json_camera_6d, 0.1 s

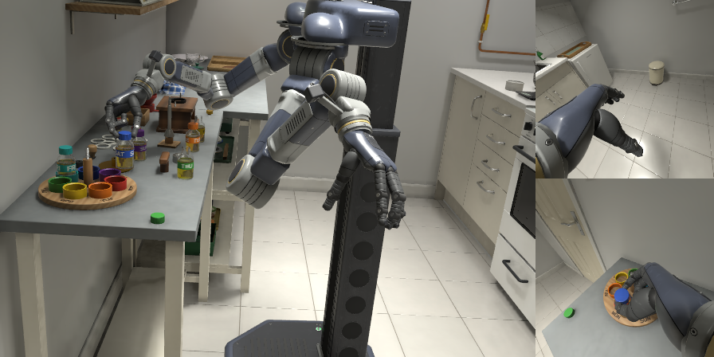R -351 -111 1419, 19 91 -36, -94 6 -35, 13, tips 15 27 124, 16 67 125, 7 43 65, -10 41 57, -22 41 52. L 145 54 953, -28 96 -3, -69 -18 70, 96, tips 15 12 123, 21 -106 124, 4 -106 125, -13 -107 122, -28 -104 102. Base. Camera 546, 7 -94 -34
{"right": {"position": [-0.351, -0.111, 1.419], "rotation": [0.297, -0.400, -0.867, -0.935, 0.061, -0.348], "gripper": 0.013, "thumb": [0.015, 0.027, 0.124], "index": [0.016, 0.067, 0.125], "middle": [0.007, 0.043, 0.065], "ring": [-0.010, 0.041, 0.057], "little": [-0.022, 0.041, 0.052]}, "left": {"position": [0.145, 0.054, 0.953], "rotation": [-0.668, -0.218, -0.712, -0.691, -0.175, 0.701], "gripper": 0.096, "thumb": [0.015, 0.012, 0.123], "index": [0.021, -0.106, 0.124], "middle": [0.004, -0.106, 0.125], "ring": [-0.013, -0.107, 0.122], "little": [-0.028, -0.104, 0.102]}, "base": [0.000, 0.000, 0.000]}

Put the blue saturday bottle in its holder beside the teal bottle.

{"right": {"position": [-0.400, -0.115, 1.433], "rotation": [0.248, -0.398, -0.883, -0.957, 0.038, -0.286], "gripper": 0.000, "thumb": [0.017, 0.047, 0.118], "index": [0.018, 0.048, 0.119], "middle": [0.007, 0.044, 0.063], "ring": [-0.010, 0.041, 0.057], "little": [-0.022, 0.042, 0.050]}, "left": {"position": [0.146, 0.054, 0.953], "rotation": [-0.667, -0.219, -0.712, -0.691, -0.175, 0.701], "gripper": 0.096, "thumb": [0.015, 0.012, 0.123], "index": [0.021, -0.106, 0.124], "middle": [0.004, -0.106, 0.125], "ring": [-0.013, -0.107, 0.122], "little": [-0.028, -0.104, 0.102]}, "base": [0.000, 0.000, 0.000]}
